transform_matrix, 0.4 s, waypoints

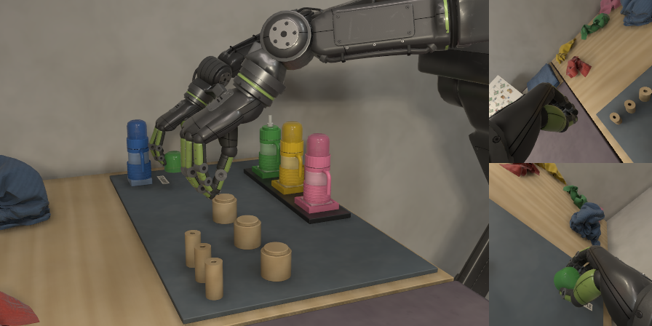R 591 -373 101, 2 0 -100, 100 -1 2, 38, tips 15 20 124, 21 73 125, 3 73 126, -13 67 121, -28 69 109. L 676 180 217, 0 -1 -100, -98 18 0, 0, tips 15 -41 124, 21 -51 126, 4 -50 125, -13 -51 122, -28 -53 110. Base. Camera 903 904 470, -34 -90 -28, -93 36 -1
right matrix: 0.008 1.000 0.018 0.591 1.000 -0.008 -0.003 -0.373 -0.003 0.018 -1.000 0.101; gripper: 0.038; thumb: 0.015 0.020 0.124; index: 0.021 0.073 0.125; middle: 0.003 0.073 0.126; ring: -0.013 0.067 0.121; little: -0.028 0.069 0.109
left matrix: -0.177 -0.984 -0.004 0.676 -0.984 0.177 -0.010 0.180 0.010 0.003 -1.000 0.217; gripper: 0.000; thumb: 0.015 -0.041 0.124; index: 0.021 -0.051 0.126; middle: 0.004 -0.050 0.125; ring: -0.013 -0.051 0.122; little: -0.028 -0.053 0.110
base: 0.000 0.000 0.000

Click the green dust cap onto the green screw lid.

right matrix: 0.006 1.000 0.012 0.456 1.000 -0.006 0.001 -0.395 0.001 0.012 -1.000 0.192; gripper: 0.024; thumb: 0.018 0.056 0.112; index: 0.020 0.051 0.119; middle: 0.004 0.059 0.121
left matrix: -0.177 -0.984 -0.005 0.676 -0.984 0.177 -0.009 0.180 0.010 0.003 -1.000 0.217; thumb: 0.015 -0.045 0.123; index: 0.020 -0.048 0.125; middle: 0.004 -0.049 0.125; little: -0.028 -0.052 0.110
